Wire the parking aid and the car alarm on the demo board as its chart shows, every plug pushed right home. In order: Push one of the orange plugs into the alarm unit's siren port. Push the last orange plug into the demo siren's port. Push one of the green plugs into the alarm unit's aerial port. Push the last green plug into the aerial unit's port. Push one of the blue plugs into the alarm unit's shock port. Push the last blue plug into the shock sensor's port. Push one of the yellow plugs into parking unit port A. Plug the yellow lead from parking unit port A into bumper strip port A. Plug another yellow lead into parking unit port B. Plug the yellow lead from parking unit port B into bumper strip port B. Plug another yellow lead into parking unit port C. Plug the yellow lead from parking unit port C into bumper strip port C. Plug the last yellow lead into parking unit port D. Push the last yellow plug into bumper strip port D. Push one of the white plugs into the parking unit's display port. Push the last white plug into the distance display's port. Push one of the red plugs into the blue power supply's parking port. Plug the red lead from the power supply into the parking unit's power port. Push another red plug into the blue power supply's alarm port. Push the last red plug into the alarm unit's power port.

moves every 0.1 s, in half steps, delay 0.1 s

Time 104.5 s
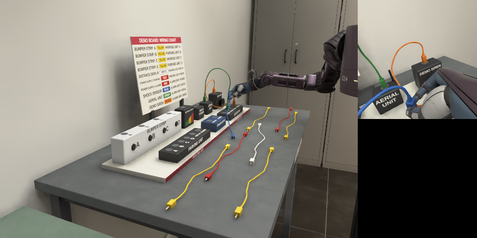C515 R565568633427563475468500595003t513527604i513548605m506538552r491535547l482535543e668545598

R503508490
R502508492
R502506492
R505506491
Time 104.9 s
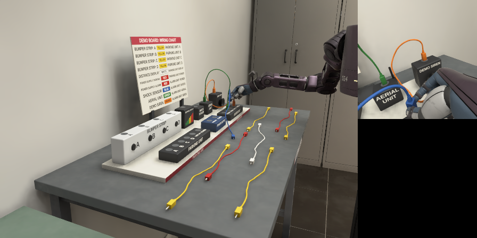C515 R565570631427563475468500595003t513527604i513548605m506538552r491535547l482535543e669547597

R505508491499500502500
R502510492
R501510496
R499512497
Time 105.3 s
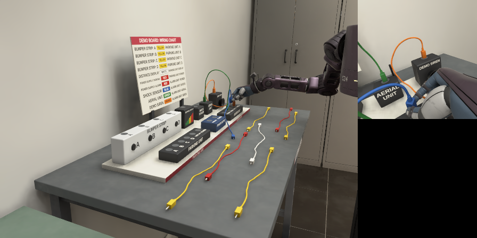C515 R566571630426562475468500595003t513527604i513548605m506538552r491535547l482535543e670548595

R499514497
R499512497
R501512498
R500510500500500500500
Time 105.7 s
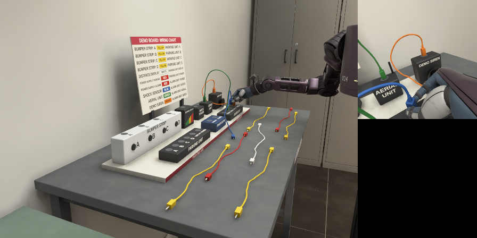C515 R566574630426562475468500595003t513527604i513548605m506538552r491535547l482535543e670549595

R498510499
R499498497
hold
hold
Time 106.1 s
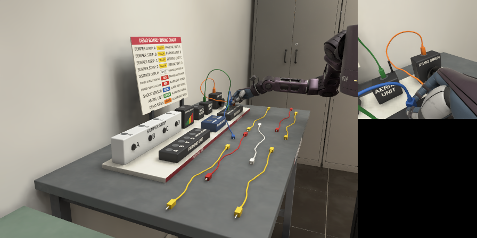C515 R566574630426563475468499595003t513527604i513548605m506538552r491535547l482535543e670549595

R498500499
hold
hold
hold
